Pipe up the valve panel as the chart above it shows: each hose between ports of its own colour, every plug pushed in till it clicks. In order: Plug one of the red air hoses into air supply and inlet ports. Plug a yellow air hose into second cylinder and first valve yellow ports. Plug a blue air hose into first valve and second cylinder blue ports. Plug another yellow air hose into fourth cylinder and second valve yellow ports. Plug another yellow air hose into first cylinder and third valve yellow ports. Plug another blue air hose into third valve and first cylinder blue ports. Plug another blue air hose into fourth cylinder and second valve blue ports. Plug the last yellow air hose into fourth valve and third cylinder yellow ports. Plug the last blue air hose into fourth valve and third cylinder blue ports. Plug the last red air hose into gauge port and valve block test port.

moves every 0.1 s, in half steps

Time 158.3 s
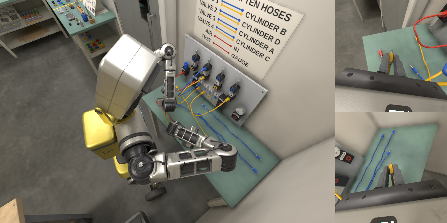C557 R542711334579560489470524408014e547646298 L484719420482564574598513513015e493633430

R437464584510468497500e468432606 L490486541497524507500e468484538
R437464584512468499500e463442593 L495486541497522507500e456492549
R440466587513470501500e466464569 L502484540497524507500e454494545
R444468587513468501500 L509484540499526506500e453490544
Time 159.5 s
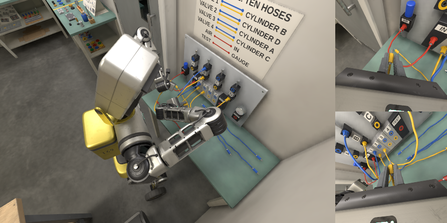C557 R521695390558554561537550422014e538626320 L498706446521563574585525454015e459626455

R569522562511472505500 L556466519504532502500e447504518
R575536557508478504500 L558464515504532499500e448512517
R576548551505484504500 L557462511504530499500e453518514
R570560546504490502500 L556462509506530501500e459518512
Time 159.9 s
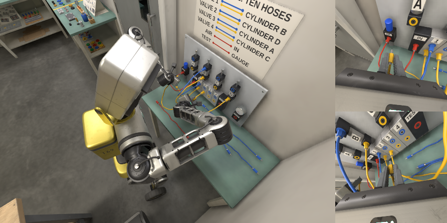C557 R537703403545551573548555432014e542631314 L510698450538562569572527436015e448628458

R565566542 L557462508504530499500e463516510
R560566539 L553470509504524499500e476516507
R553560533 L547480511504520499500e486514505
R543548526e494550509 L539490514502514499500e492514503
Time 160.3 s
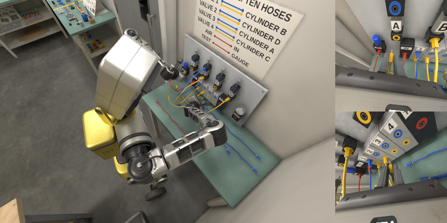C557 R549716413543551575549556433014e541643317 L522691452550559563559530425015e443631460

R533536518e496548501 L528498515e497516502
R523522511e497532500 L518502512500502500500e500514503
R515512507 L511504509e497512502
R507506503 Le498506501
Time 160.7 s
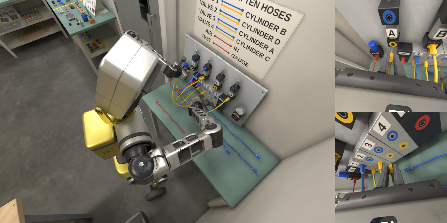C557 R554721416544551574549556433014e540651318 L527692455552559561556530423015e442635460

hold
hold
hold
hold
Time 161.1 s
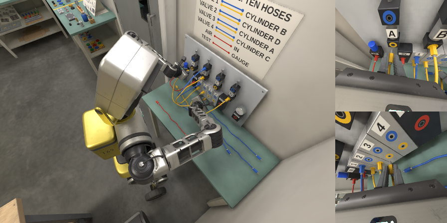C557 R555721416544551574549556433014e540651318 L527692455552559561557530423015e442635460

hold
R509502506 L509500506
R518502512 L517502510
R518502514 L518502512
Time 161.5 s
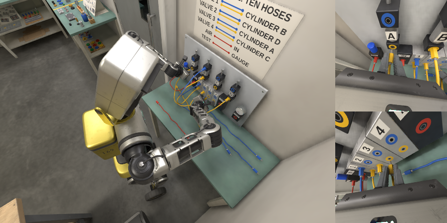C557 R557722418544551574549556433014e540651318 L529692456552559561557530423015e443635460

R515500511 L517500510
R514500510 L515500511
R513500508 L513500511
R509502506 L509500506
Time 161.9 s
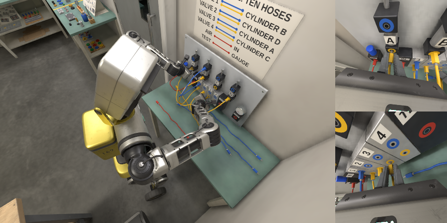C557 R559722419543551574549556433014e539652320 L531692458552559561557530423015e445634460

R508502504500500500500
hold
hold
R519500509 L514500510
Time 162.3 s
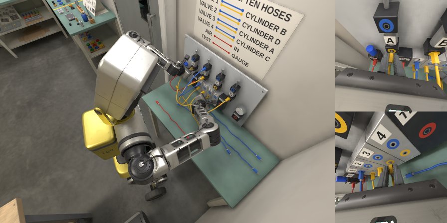C557 R559722420543551575549556433014e539652320 L531692458552559562557530423015e445634460

R528498512 L522498517
R531498512 L523498518
R534498513 L524498520
R533498511 L523498518502502496500
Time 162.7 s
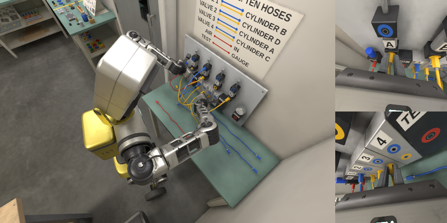C557 R561722421541552575549557434015e538652321 L533692459551561561556530423015e446634459

R525498507e499510498
R515500504e501518492 L510500507
R506500501 L504500502
R503500500 L503500500
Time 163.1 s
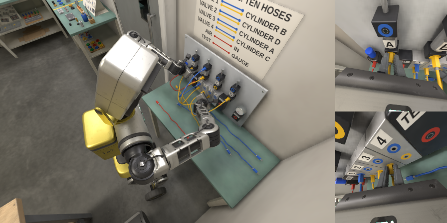C557 R561722421542551575549556433014e538654320 L533692459552560561556530423015e446634460

hold
hold
R504500502500502500510 L504500502502500499510
hold
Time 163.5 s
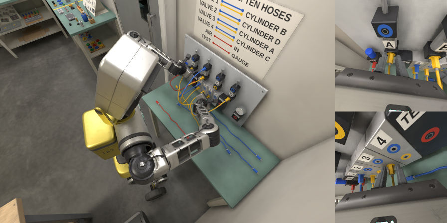C557 R562722421543551574548556433024e538654320 L534692459552559562557530423025e446635460

hold
hold
hold
hold
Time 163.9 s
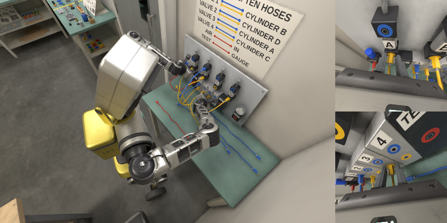C557 R562722421543551574548556433024e538654320 L534692459552559562557530423025e446635460

R474474481 L485490486
R450446464 L470480472
R445426471 L464474467500498500500
R449420487 L463476472498494501500
